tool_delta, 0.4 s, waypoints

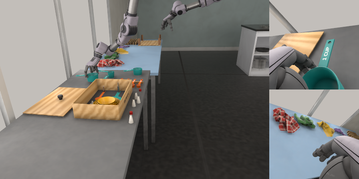R 289 233 1982, 0 100 0, -66 0 75, 96, tips 15 -12 123, 26 105 124, 5 106 125, -16 106 122, -40 102 103. L -349 501 1543, 0 100 0, 71 0 70, 85, tips 15 3 125, 25 -97 126, 5 -96 125, -11 -40 61, -27 -38 56. Base. Camera 573, -1 38 92, 100 4 0

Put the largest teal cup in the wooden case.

R500500500 L494514418500500521486t500492501i500505501m500504500r500500497l500500498 B500500500
